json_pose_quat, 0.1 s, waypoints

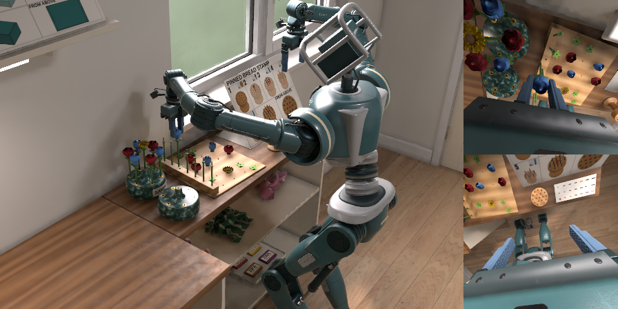R 331 -160 390, 0 0 -100, 0 -100 0, 110. L 541 271 210, 0 -1 -100, 0 -100 1, 29. Base. Camera -733 1637 1229, 52 -69 -51, -80 -61 1
{"right": {"position": [0.331, -0.160, 0.390], "rotation": [0.001, -1.000, 0.000, 0.001], "gripper": 0.110}, "left": {"position": [0.541, 0.271, 0.210], "rotation": [0.004, 1.000, -0.001, 0.001], "gripper": 0.029}, "base": [0.000, 0.000, 0.000]}

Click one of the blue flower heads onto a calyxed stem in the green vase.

{"right": {"position": [0.331, -0.159, 0.390]}, "left": {"position": [0.505, 0.328, 0.229], "rotation": [0.004, 1.000, -0.001, -0.002], "gripper": 0.001}}
